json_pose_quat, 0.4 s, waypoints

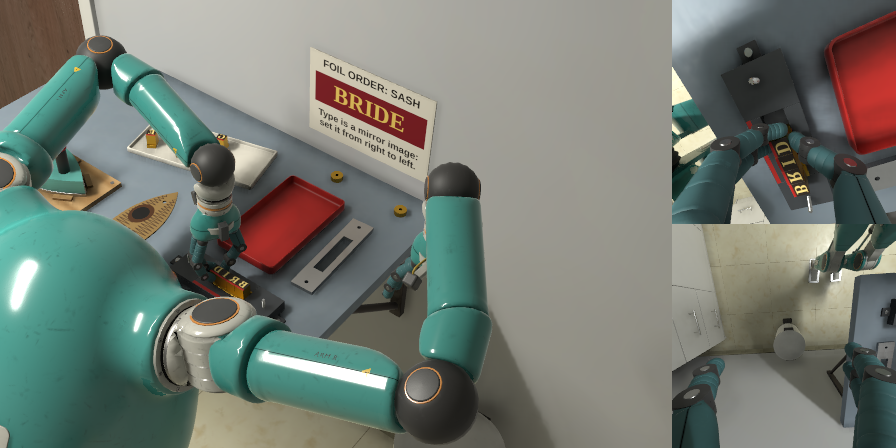R 351 -396 220, 0 0 -100, 0 100 0, 126, tips 0 -75 146, 12 74 147, -12 74 147. L 331 34 44, -5 -1 -100, 91 -41 -4, 6, tips 0 13 145, 12 -4 143, -12 -17 147. Base. Camera -447 -784 1207, 59 42 -68, 60 -80 3
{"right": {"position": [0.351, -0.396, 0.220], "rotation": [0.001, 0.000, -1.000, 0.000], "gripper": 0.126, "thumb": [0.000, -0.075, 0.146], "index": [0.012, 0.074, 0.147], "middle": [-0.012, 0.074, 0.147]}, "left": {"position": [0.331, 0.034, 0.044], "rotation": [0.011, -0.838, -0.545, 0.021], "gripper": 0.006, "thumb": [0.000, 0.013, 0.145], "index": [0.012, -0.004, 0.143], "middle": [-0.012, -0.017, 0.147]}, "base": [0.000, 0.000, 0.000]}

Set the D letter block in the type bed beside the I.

{"left": {"position": [0.330, 0.035, 0.046], "rotation": [0.010, -0.838, -0.545, 0.020], "gripper": 0.017, "thumb": [0.000, 0.019, 0.145], "index": [0.012, -0.012, 0.144], "middle": [-0.012, -0.022, 0.147]}}
